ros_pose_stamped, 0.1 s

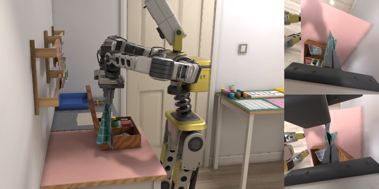R 414 64 327, 4 19 -98, 99 9 6, 2. L 408 152 320, 7 -17 -98, 99 9 6, 2. Base. Camera 572 1535 716, -22 -94 -25, -98 22 2
right_pose: {position: {x: 0.4145, y: 0.0641, z: 0.3271}, orientation: {x: -0.670, y: -0.736, z: -0.084, w: 0.051}}
right_gripper: {position: 0.0022}
left_pose: {position: {x: 0.4079, y: 0.1525, z: 0.3199}, orientation: {x: 0.675, y: 0.732, z: -0.039, w: 0.084}}
left_gripper: {position: 0.0018}
base: {forward: 0.0000, left: 0.0000, turn_left: 0.000}

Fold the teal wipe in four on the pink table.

right_pose: {position: {x: 0.4330, y: 0.0858, z: 0.3109}, orientation: {x: -0.662, y: -0.742, z: -0.095, w: 0.046}}
right_gripper: {position: 0.0049}
left_pose: {position: {x: 0.4243, y: 0.1741, z: 0.3032}, orientation: {x: 0.669, y: 0.737, z: -0.026, w: 0.088}}
left_gripper: {position: 0.0000}
base: {forward: -0.0002, left: -0.0001, turn_left: 0.000}
